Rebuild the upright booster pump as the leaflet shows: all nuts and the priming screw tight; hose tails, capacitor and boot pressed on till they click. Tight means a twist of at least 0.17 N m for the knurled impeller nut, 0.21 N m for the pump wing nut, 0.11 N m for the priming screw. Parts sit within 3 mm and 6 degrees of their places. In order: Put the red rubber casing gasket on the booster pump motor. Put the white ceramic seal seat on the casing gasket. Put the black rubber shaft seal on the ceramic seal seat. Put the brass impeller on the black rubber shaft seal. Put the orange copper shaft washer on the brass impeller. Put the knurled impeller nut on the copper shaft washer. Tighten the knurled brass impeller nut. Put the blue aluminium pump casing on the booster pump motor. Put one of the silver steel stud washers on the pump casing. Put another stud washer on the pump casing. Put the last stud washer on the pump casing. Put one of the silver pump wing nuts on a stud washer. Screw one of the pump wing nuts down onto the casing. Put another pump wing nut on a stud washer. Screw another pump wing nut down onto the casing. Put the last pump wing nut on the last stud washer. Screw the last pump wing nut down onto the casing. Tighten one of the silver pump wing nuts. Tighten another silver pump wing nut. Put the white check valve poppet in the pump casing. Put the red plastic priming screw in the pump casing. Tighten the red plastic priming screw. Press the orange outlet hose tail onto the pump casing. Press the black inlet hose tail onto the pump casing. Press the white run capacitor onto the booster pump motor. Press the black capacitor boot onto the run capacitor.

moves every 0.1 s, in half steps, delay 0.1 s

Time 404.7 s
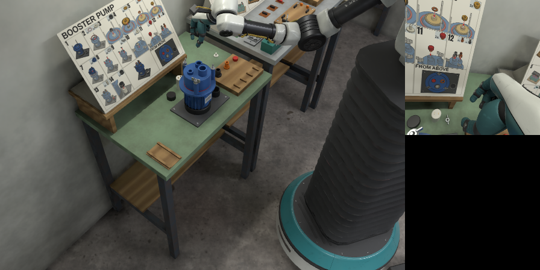C551 R492726547477597488458501591019t515524624i515571625m507543574r490541566l479539560e591706528

B490489513
B492491510
B494493507
B497496504
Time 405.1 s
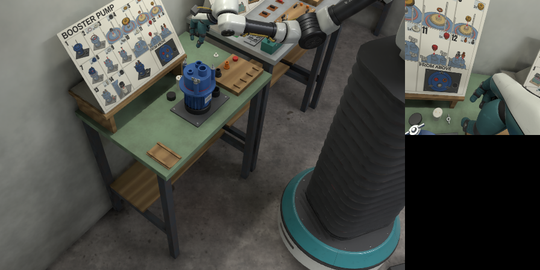C551 R492726546478597487455501589019t515524624i515571625m507543574r490541566l479539560e591706532

hold
hold
hold
hold
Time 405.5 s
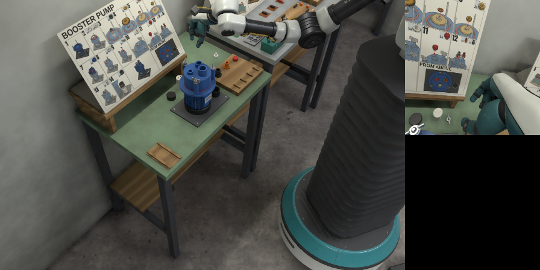C551 R492726546478597487454501589019t515524624i515571625m507543574r490541566l479539560e591706533

hold
hold
R502500500
R501514498e499516502
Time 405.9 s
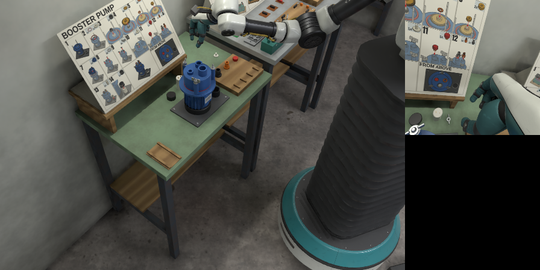C551 R492726546478597487454501589019t515524624i515571625m507543574r490541566l479539560e591706533

R503532497e499536502
R503550497e499554502
R504556499e499558504
R502552500e499554504
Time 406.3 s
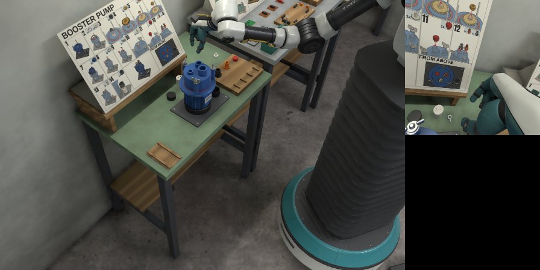C551 R492734546478597487454501589019t515524624i515571625m507543574r490541566l479539560e591711533

R502548500e499552504
R501542498e497550503
R503540497e497550503
R504538499e495548505
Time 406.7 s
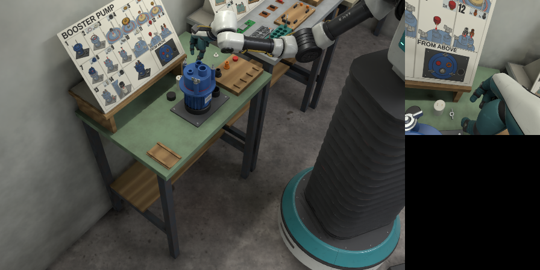C551 R492744546478597487454501589019t515524624i515571625m507543574r490541566l479539560e592722533

R502532500e495546505
R502522500e491542506
hold
hold
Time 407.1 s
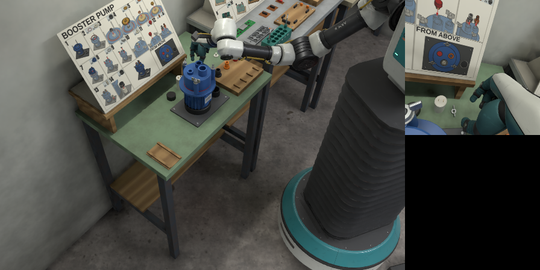C551 R492751546478597487454501589019t515524624i515571625m507543574r490541566l479539560e591731534

hold
hold
hold
R504502499
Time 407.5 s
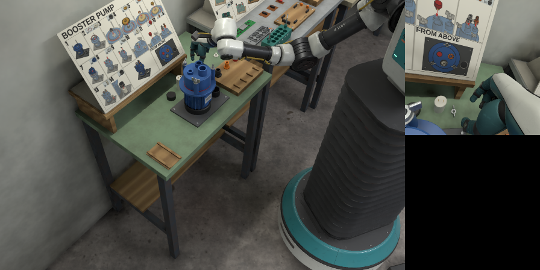C551 R492750546478597487454501589019t515524624i515571625m507543574r490541566l479539560e590732534

R512510499t500504500i500496500
R521526501498500500500
R525552509488500501500t500504500i500496500
R520574514478500503500t500503500i500497500
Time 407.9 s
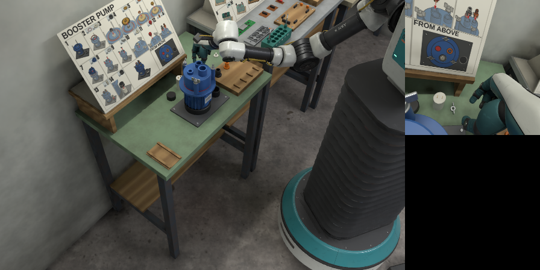C551 R494754546478596486454502589014t515527624i515568625m507543574r490541566l479539560e592734535

R504570509479496517500t501514496i502485496m500500498r500500498l500500498
R486554501488492529500t501504499i501495499m499500500r500499500l500500499
R468534493496490536500t501513496i502487496m500500497r500500498l500500498
R459522493499492531500t499492502i498508502m500500501r500500501l500500501
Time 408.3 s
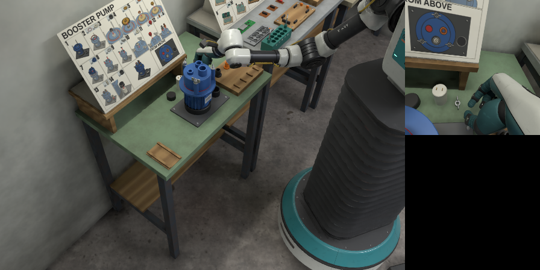C551 R493766547467591475451506587000t516535622i516558623m506543574r490540565l479539559e601738542

R468518503501494520500i498508502m500500501
R485516516
R498510517
hold
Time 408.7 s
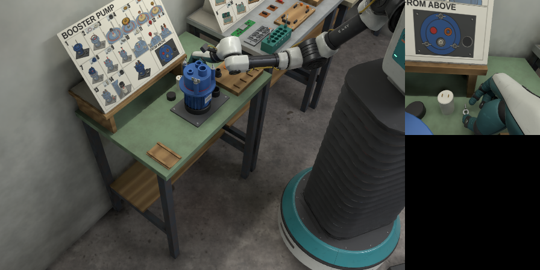C551 R488770549458587474447500585010t515529624i515564625m506544574r490540566l479539560e602739542

hold
hold
hold
R492504494t500495500i500506500
R485514489
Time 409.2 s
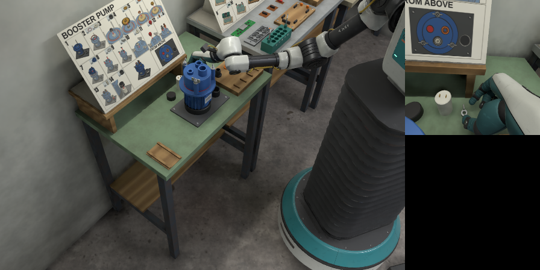C551 R488771549458587474447500585011t515528624i515565625m506544574r490540566l479539560e602739542

R487520489
R496520493
hold
hold
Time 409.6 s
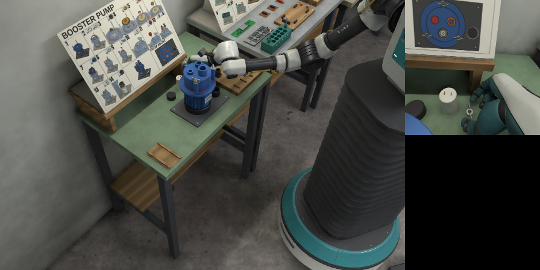C551 R485775548458587474447500585019t515523624i515570625m506544574r490540566l479539560e600738539

hold
Rt500504500i500497500
R502498500
Rt500504500i500497500
Rt500503500i500497500
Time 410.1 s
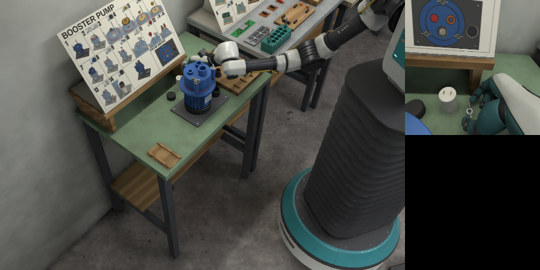C551 R485775548458587474447500585015t515526624i515569625m506543574r490540566l479539560e600738539

Rt500503500i500497500
Rt500503500i500496500
Rt500503500i500496500
Rt500503500i500496500
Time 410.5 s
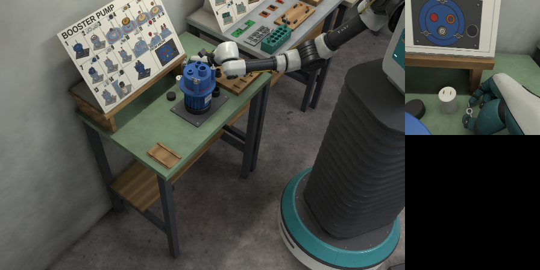C551 R485775548458587474447500585010t515529624i515565625m506543574r490540566l479539560e600738539

Rt500503500i500496500
Rt500498500i500496500
Ri500496500
Ri501496500
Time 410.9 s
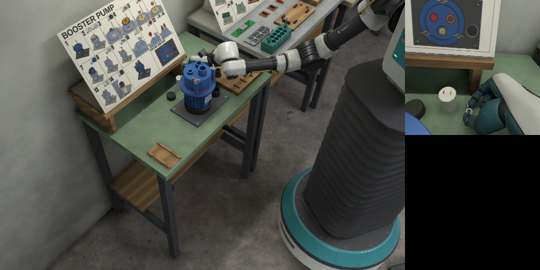C551 R485775548458587474447500585005t515532624i516560625m506543574r490540566l479539560e600738539

Rt500498500i499506500
Ri499507500
hold
hold
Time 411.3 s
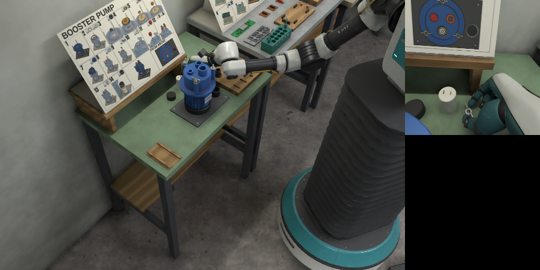C551 R485775548458587474447500585009t515529624i515563625m506544574r490540566l479539560e600738539

R504496501
R509498504500502502500
R514500507
R516502508
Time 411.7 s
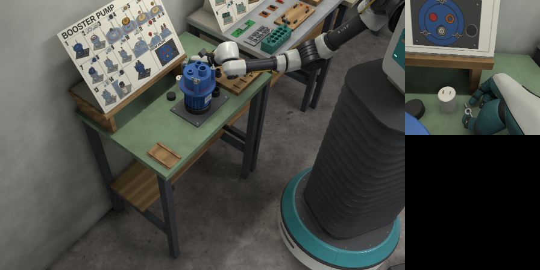C551 R486776548457587474448500585011t515529624i515565625m506544574r490540566l479539560e601738540

R514502507
R509500504
hold
hold
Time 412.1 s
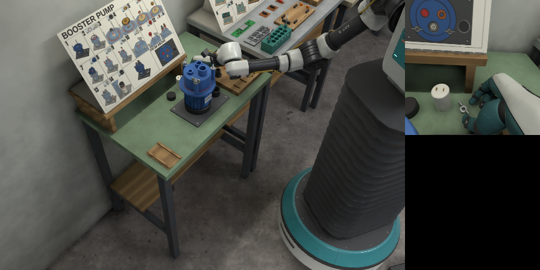C551 R488777550457586474448500586011t515528624i515565625m506544574r490540566l479539560e603739541

hold
Rt500504500i500495500
hold
Rt500504500i501495500
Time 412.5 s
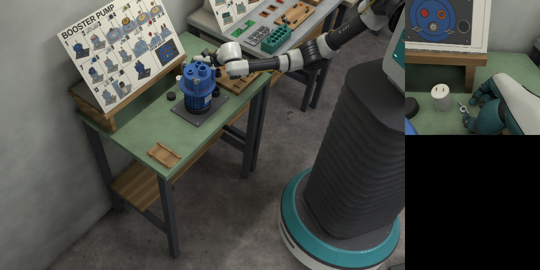C551 R488776550457586474448500586009t515529624i515564625m506544574r490540566l479539560e603739541

Rt500503500i501495500
Rt500503500i501495500
Rt500503500i500495500
Rt500503500i500495500
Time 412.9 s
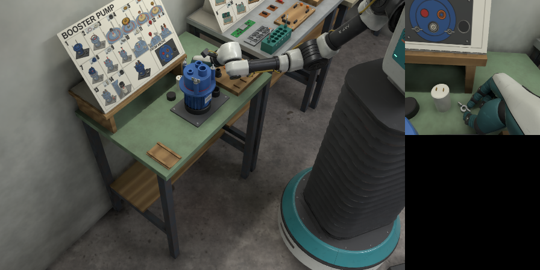C551 R488776550457586474448500586001t515534624i516556626m506543574r490540566l479539560e603739541

Rt500504500i501495499
Rt500504500i500498499
Rt500502500i501496499
Rt500505498i501492498m500500497r500500497l500500498
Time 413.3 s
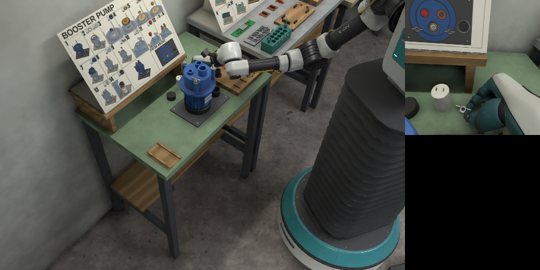C551 R488776550457586474448500586000t515537624i516553625m506543574r490540566l479539560e603739541

Rt501505498
Rt501507498i501491497m500500497l501500497
R502494500m500500497r500500497
R503480497i501493498m500500497l501501498
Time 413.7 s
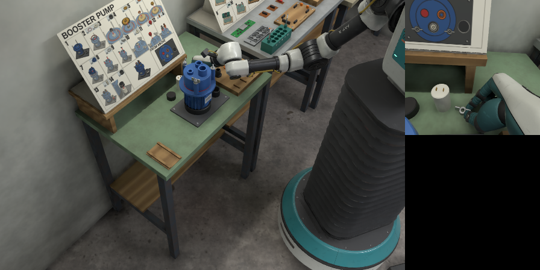C551 R488776550457586474448500586000t515537624i517551625m506544571r491540563l479539557e603739541

R505460497m500500497r499500497l500500498
R510434489500498500500
R515412484m500500497r500501497l500500498
R521392476500496500500
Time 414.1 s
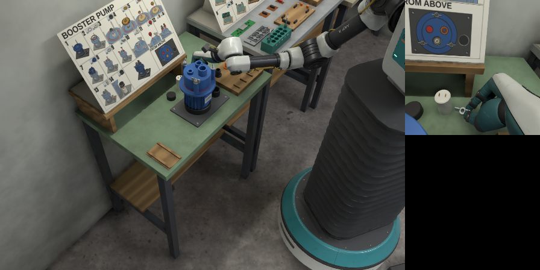C551 R489769549457586474448500585000t515536625i517550625m506544567r490540560l479540555e603739543

R524382472500496500500
R526376469500494500500i501495498m500501499r499501499l500501499
R525376467500494498500
R529378466500494498500
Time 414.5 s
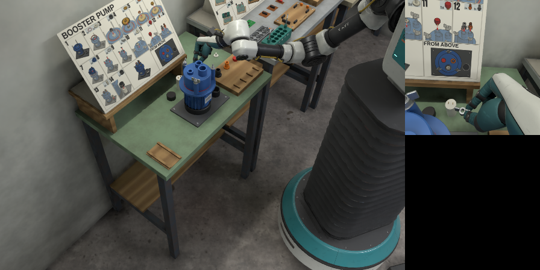C551 R493747544457586473446499584000t515536625i517550625m506544565r490542558l478541553e602738545

R532380462500494498500
R543394449500494500500
R554410434500494500500
R562444424
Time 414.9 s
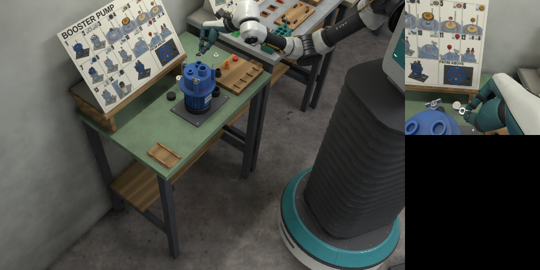C551 R500726536459586471443500582000t515536625i517549625m506545565r490542558l478541553e597735543

R562474424500496498500
R547504439
R530518462t502509497i500497499
R514516482500498500500
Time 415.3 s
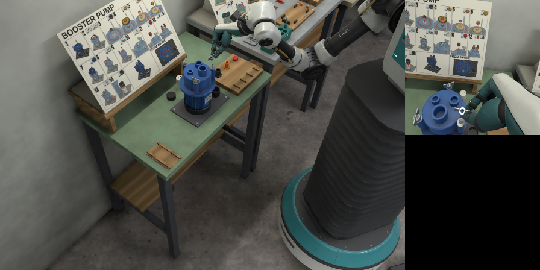C551 R510723523460587470441500581000t515536625i517549625m506545565r490542558l478541553e598739528

hold
hold
hold
R503498497
hold
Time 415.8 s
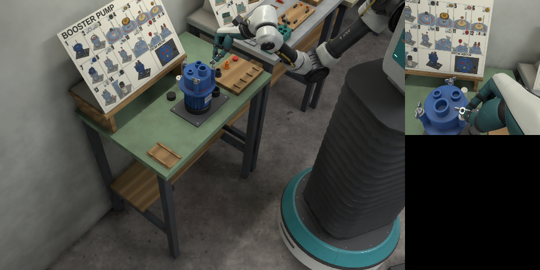C551 R510724522460587470440500580000t515536624i517550625m506545565r490542558l478541553e600740526

R504502501495500505500
R503506503488500511500
R503510503490500511500
R502510501
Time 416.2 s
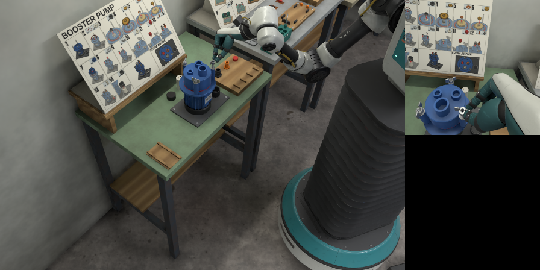C551 R511725522457584467440501580000t515536624i517550625m506545565r490542558l478541553e602741529

R502508500
hold
hold
hold
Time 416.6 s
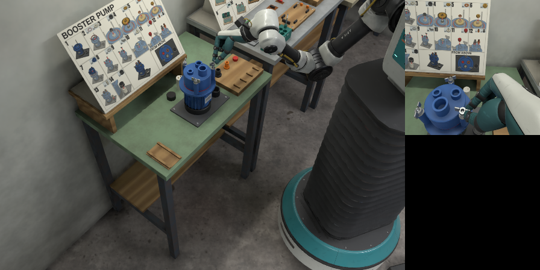C551 R510728522456583466440501580000t515536624i517550625m506545565r490542558l478541553e605743531

R504496499
R504500499
R504502499500500502500
R502506500
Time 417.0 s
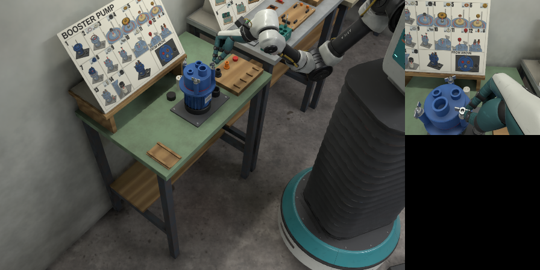C551 R511728522456583466440501580000t515537624i517550625m506545565r490542558l478541553e605743531

R504508499
hold
hold
hold
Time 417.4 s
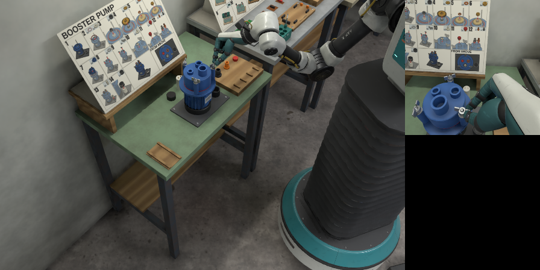C551 R511730522455582466440501580000t515536624i517550625m506545565r490542558l478541553e607743532

Rt502507498i501497499
Rt500502500i500499500
Rt500499500i500501500
Rt500497500i499503501
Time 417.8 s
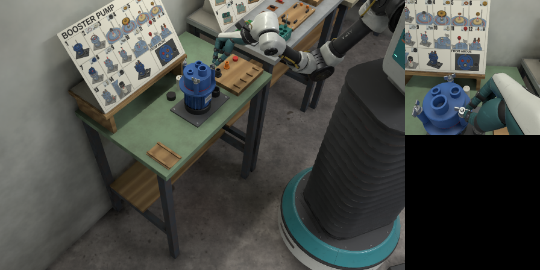C551 R511730522455582466440501580000t515536625i517550625m506545565r490542558l478541553e607743532

Rt500495499i499505501
Rt500484499i497523500m500499504r500500502l500499502
Rt500486500i498525501m500500506l500499504
Rt500494500i499514498m500500504r500499506
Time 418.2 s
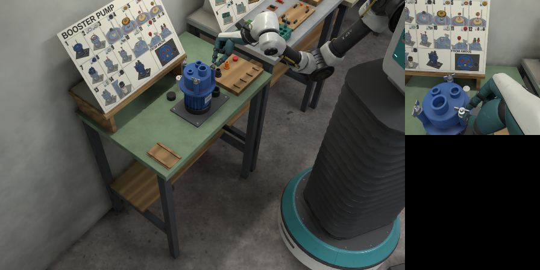C551 R511730522455582466440501580007t515529624i516557627m506544566r490542558l478541553e607743532

Rt500501500i500503499m500500502l500500503
Rm500500502r500499504
R501494498l501500502
R501480498m500500502r500500502
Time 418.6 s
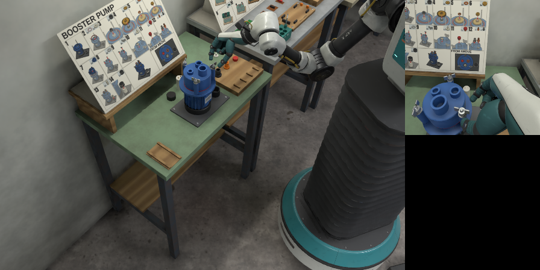C551 R511730522455582466440501580020t515523624i515571626m506544571r490541564l478540557e607743532

R501466498m500500502
R499460494508498492500m500500502l500499501
R495466489516494480500m500500502
R491478481521492475500
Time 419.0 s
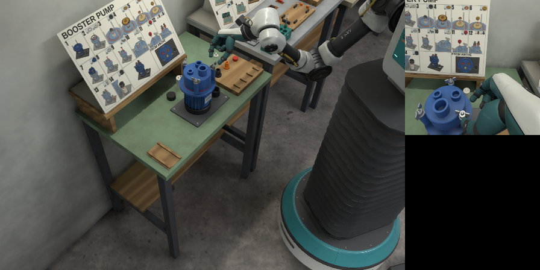C551 R510725522456583467440500580019t515523624i515571626m506544573r490541566l478540559e603742530

R491490478522492472500l501500500
R493504479523492474500
R494514483521492476500
R498526490515494484500
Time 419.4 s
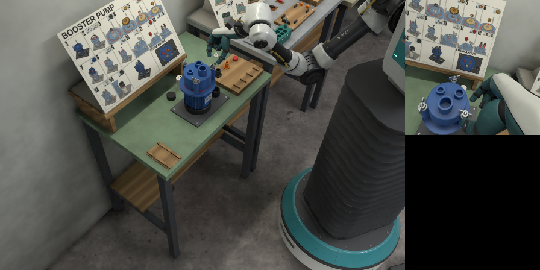C551 R509724519473594477436500577019t515523624i515571626m506544574r490541566l479539559e594736519

R503532497
R519524502
R533510502
R540498495
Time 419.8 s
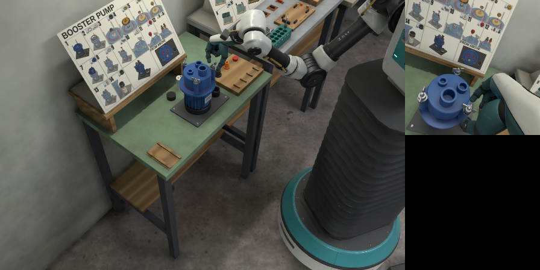C551 R510730519481597483434500575019t515523624i515571626m506544574r490541566l479539559e595736516

R537496481
R523496468
R511498460
R493498463i501495499
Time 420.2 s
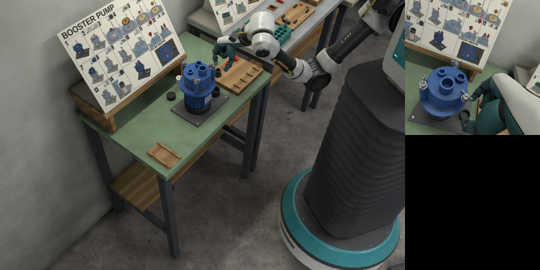C551 R516730516480596483434500575021t515523624i515574626m506544574r490541566l479539559e599739513

R480498468i501494499
R464498480i502494499
R459500493
R462498513
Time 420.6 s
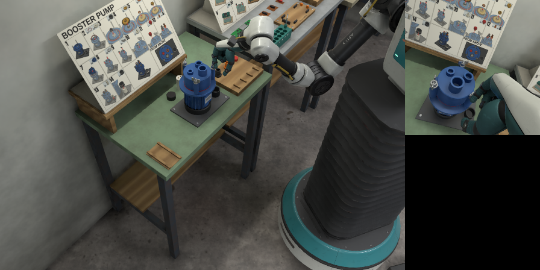C551 R513730511480597483434500576018t515523624i515568625m506544574r490541566l479539559e598737507

R476498530i500504501
R495498538
R511498538i499507501
R527498528i499507501
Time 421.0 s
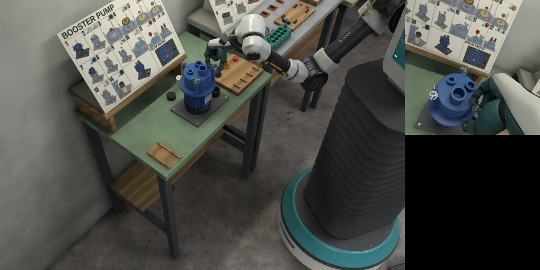C551 R508730515481597483434500575017t515523624i516566624m506544574r490541566l479539559e594736512

R537496516i499506501
R540496497i499503501
R537496481
R525496467i499497500
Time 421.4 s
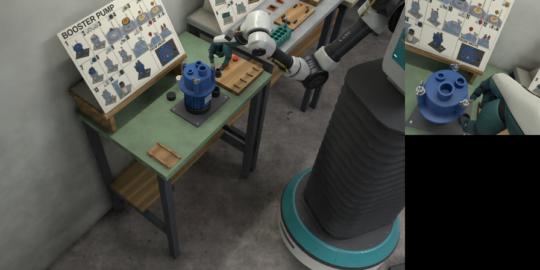C551 R513730519480596483434500575021t515523624i515575626m506544574r490541566l479539559e597738516

R509496461i500495499
R491498463i500493499
R476498469i501492499
R462498480i501493499
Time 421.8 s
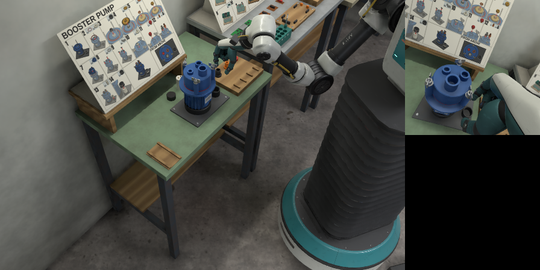C551 R516730513481597483434500576021t515523624i514575626m506544574r490541566l479539559e599739509

R455498492
R462498515i501500500
R476500530i500504501
R495498538i500505501
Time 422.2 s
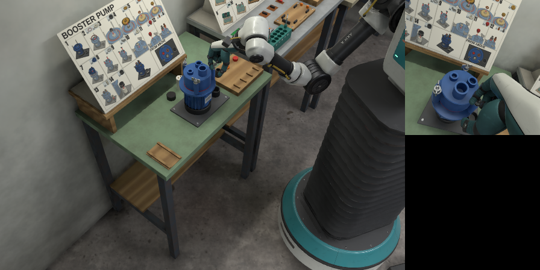C551 R509730512481597483434500575016t515523624i515564624m506544574r490541566l479539559e595736508

R513498538i499507501
R529496528i499507501
R539496516i499506501
R540496495
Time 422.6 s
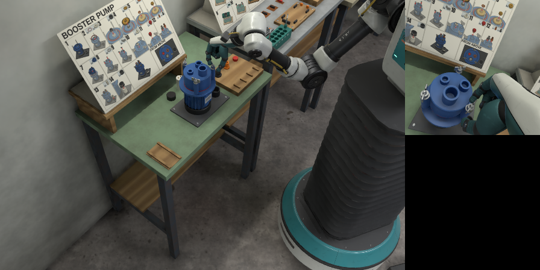C551 R510730518480596482434500575019t515523624i516570625m506544574r490541566l479539559e596737516

R534496480
R521496466
R507496461i500495499
R489498463i500493499
